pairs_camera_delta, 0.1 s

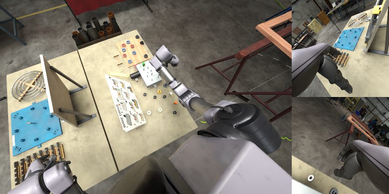R 195 -263 797, 0 31 95, 90 -42 13, 32, tips 15 23 124, 23 71 125, 5 71 125, -11 40 66, -27 38 59. L -441 314 480, 0 32 95, 99 16 -6, 96, tips 15 12 123, 26 -105 124, 5 -106 125, -16 -106 122, -40 -102 103. Base. Camera 842, 0 -32 -95

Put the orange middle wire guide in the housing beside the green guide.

R: position x=+14 y=+55 z=-11 rotation rx=-0.5 ry=-0.8 rz=-2.4 thumb thumb_x=+0 thumb_y=+0 thumb_z=+0 index index_x=+0 index_y=+0 index_z=+0 middle middle_x=+0 middle_y=+0 middle_z=+0 ring ring_x=+0 ring_y=+0 ring_z=-1 little little_x=+0 little_y=+0 little_z=+0 | L: position x=+0 y=+0 z=+0 rotation rx=+0.0 ry=+0.1 rz=+0.1 | base forward=+0 left=+0 turn_left=+0.0
